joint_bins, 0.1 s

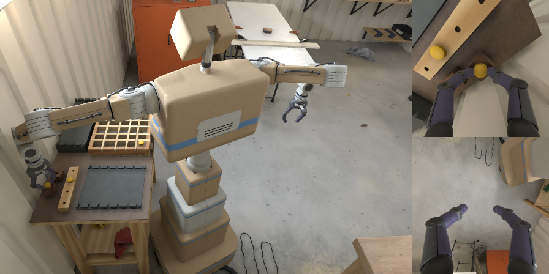R joints 73 145 -101 129 -65 -2 6, -30 -547 192, 0 0 -100, 41 91 0, 49, tips 0 -33 146, 0 33 147. L joints 74 86 -118 71 -47 12 16, 193 664 65, 0 0 -100, -44 90 0, 21, tips 0 20 145, 0 -18 146. Torso joints 629. Base. Camera -762 484 1137, 60 -40 -69, -49 -87 8

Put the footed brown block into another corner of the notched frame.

128 128 128 128 128 128 128 100 128 128 128 128 128 128 136 135 137 134 111 122 123 13 128 128 128 128 128 128 128 128 128 128
